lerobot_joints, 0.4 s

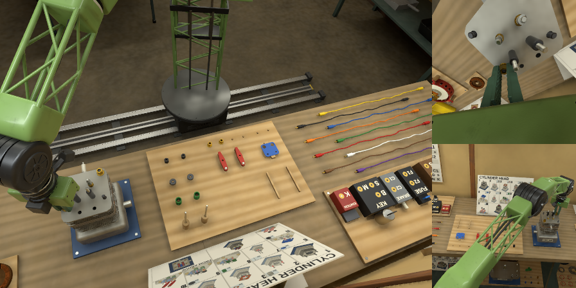R joints 18 69 44 0 66 169, 1109 -334 192, 0 0 -100, 12 99 0, 12. Torso joints 853. Base. Camera 1339 -40 864, -53 9 -85, 4 100 9
{"j1.pos": 17.7, "j2.pos": 69.1, "j3.pos": 44.5, "j4.pos": 0.0, "j5.pos": 66.5, "j6.pos": 169.2, "grip.pos": 12, "t1.pos": 852.6, "forward.pos": 0.0, "left.pos": 0.0, "turn_left.pos": 0.0}

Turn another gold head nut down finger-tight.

{"j1.pos": 17.7, "j2.pos": 69.1, "j3.pos": 44.5, "j4.pos": 0.0, "j5.pos": 66.5, "j6.pos": 169.1, "grip.pos": 26, "t1.pos": 852.6, "forward.pos": 0.1, "left.pos": -0.1, "turn_left.pos": 0.0}
